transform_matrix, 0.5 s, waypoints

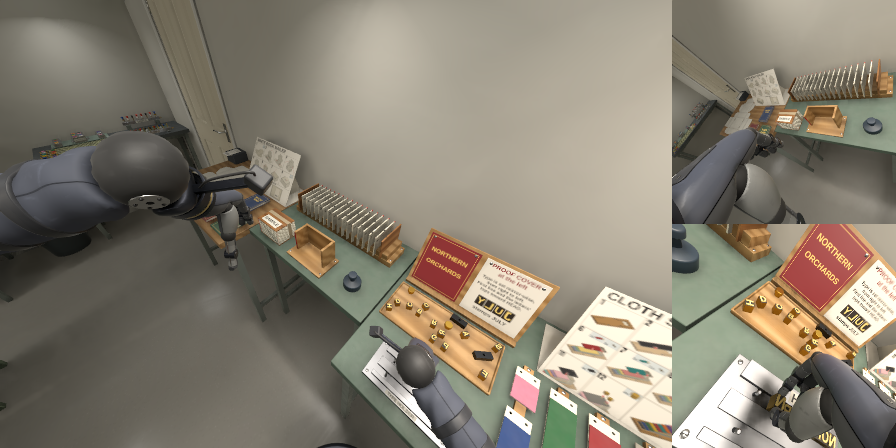R 339 -227 909, -9 10 -99, 66 -74 -14, 7, tips 16 32 124, 16 62 125, 7 45 63, -10 43 56, -22 41 51. L 458 144 1320, 0 0 -100, -100 0 0, 96, tips 15 12 123, 21 -106 124, 4 -106 125, -13 -107 122, -28 -104 102. Base. Camera 135 -8 1617, 76 -7 -65, -10 -100 0
right matrix: 0.745 0.661 -0.090 0.339 0.667 -0.738 0.102 -0.227 0.001 -0.136 -0.991 0.909; gripper: 0.007; thumb: 0.016 0.032 0.124; index: 0.016 0.062 0.125; middle: 0.007 0.045 0.063; ring: -0.010 0.043 0.056; little: -0.022 0.041 0.051
left matrix: 0.000 -1.000 0.000 0.458 -1.000 0.000 0.000 0.144 0.000 0.000 -1.000 1.320; gripper: 0.096; thumb: 0.015 0.012 0.123; index: 0.021 -0.106 0.124; middle: 0.004 -0.106 0.125; ring: -0.013 -0.107 0.122; little: -0.028 -0.104 0.102
base: 0.000 0.000 0.000

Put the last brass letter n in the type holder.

right matrix: 0.745 0.661 -0.090 0.340 0.667 -0.738 0.102 -0.228 0.001 -0.136 -0.991 0.906; gripper: 0.000; thumb: 0.017 0.044 0.120; index: 0.018 0.050 0.122; ring: -0.011 0.043 0.056
